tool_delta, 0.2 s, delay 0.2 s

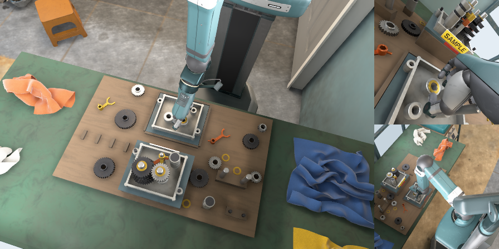R 7 805 372, 0 100 0, -51 0 -86, 24, tips 16 20 106, 16 74 107, 6 43 74. Base. Camera 858, 3 92 40, 100 -3 0

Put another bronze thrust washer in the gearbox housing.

R544508467500496484501t500500500i500500500m500500500 B500500500
